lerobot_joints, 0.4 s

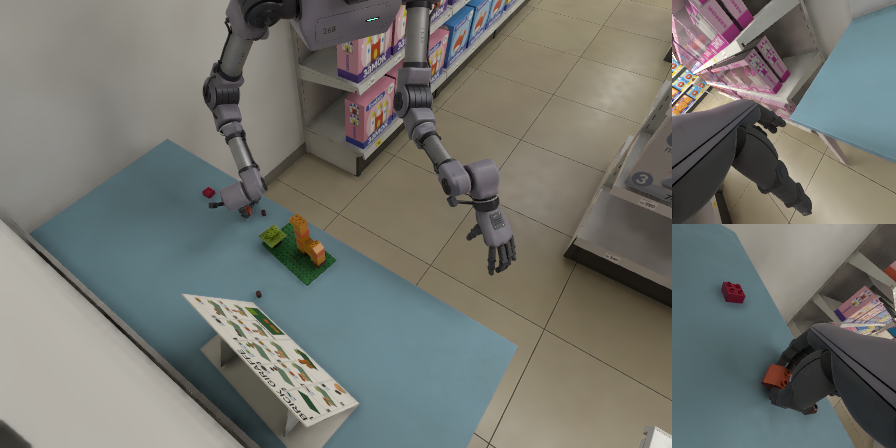R joints -28 24 93 37 -101 -160, 71 -401 16, -3 2 -100, -94 35 3, 29, tips 15 25 124, 22 69 125, 5 68 126, -11 40 66, -27 38 59. L joints 24 -15 65 -18 -54 8, 621 140 163, 0 0 -100, -100 0 0, 96, tips 15 12 123, 26 -105 124, 5 -106 125, -16 -106 122, -40 -102 103. Torso joints 608. Base. Camera 1068 -439 1121, -58 21 -79, 39 92 -4
{"right_j1.pos": -28.4, "right_j2.pos": 23.6, "right_j3.pos": 93.4, "right_j4.pos": 37.0, "right_j5.pos": -100.9, "right_j6.pos": -159.9, "right_grip.pos": 30, "right_thumb_x.pos": 15.0, "right_thumb_y.pos": 24.7, "right_thumb_z.pos": 124.5, "right_index_x.pos": 22.4, "right_index_y.pos": 68.5, "right_index_z.pos": 125.5, "right_middle_x.pos": 5.0, "right_middle_y.pos": 68.3, "right_middle_z.pos": 125.9, "right_ring_x.pos": -11.3, "right_ring_y.pos": 39.8, "right_ring_z.pos": 65.7, "right_little_x.pos": -27.1, "right_little_y.pos": 37.6, "right_little_z.pos": 59.1, "left_j1.pos": 24.2, "left_j2.pos": -15.1, "left_j3.pos": 65.4, "left_j4.pos": -18.4, "left_j5.pos": -53.6, "left_j6.pos": 7.7, "left_grip.pos": 100, "left_thumb_x.pos": 15.0, "left_thumb_y.pos": 12.0, "left_thumb_z.pos": 123.1, "left_index_x.pos": 25.9, "left_index_y.pos": -105.4, "left_index_z.pos": 124.4, "left_middle_x.pos": 5.0, "left_middle_y.pos": -106.2, "left_middle_z.pos": 125.3, "left_ring_x.pos": -16.1, "left_ring_y.pos": -106.3, "left_ring_z.pos": 121.7, "left_little_x.pos": -39.7, "left_little_y.pos": -102.0, "left_little_z.pos": 103.2, "t1.pos": 608.5, "forward.pos": 0.0, "left.pos": 0.0, "turn_left.pos": 0.0}

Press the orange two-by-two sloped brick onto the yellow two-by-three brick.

{"right_j1.pos": -28.5, "right_j2.pos": 23.5, "right_j3.pos": 93.5, "right_j4.pos": 36.7, "right_j5.pos": -100.8, "right_j6.pos": -159.9, "right_grip.pos": 11, "right_thumb_x.pos": 19.9, "right_thumb_y.pos": 66.3, "right_thumb_z.pos": 106.0, "right_index_x.pos": 20.3, "right_index_y.pos": 47.5, "right_index_z.pos": 118.1, "right_middle_x.pos": 5.0, "right_middle_y.pos": 47.2, "right_middle_z.pos": 116.3, "right_ring_x.pos": -11.3, "right_ring_y.pos": 39.8, "right_ring_z.pos": 62.7, "right_little_x.pos": -27.1, "right_little_y.pos": 37.6, "right_little_z.pos": 55.8, "left_j1.pos": 24.2, "left_j2.pos": -15.1, "left_j3.pos": 65.4, "left_j4.pos": -18.4, "left_j5.pos": -53.6, "left_j6.pos": 7.7, "left_grip.pos": 100, "left_thumb_x.pos": 15.0, "left_thumb_y.pos": 12.0, "left_thumb_z.pos": 123.1, "left_index_x.pos": 25.9, "left_index_y.pos": -105.4, "left_index_z.pos": 124.4, "left_middle_x.pos": 5.0, "left_middle_y.pos": -106.2, "left_middle_z.pos": 125.3, "left_ring_x.pos": -16.1, "left_ring_y.pos": -106.3, "left_ring_z.pos": 121.7, "left_little_x.pos": -39.7, "left_little_y.pos": -102.0, "left_little_z.pos": 103.2, "t1.pos": 608.4, "forward.pos": 0.0, "left.pos": 0.2, "turn_left.pos": 0.0}
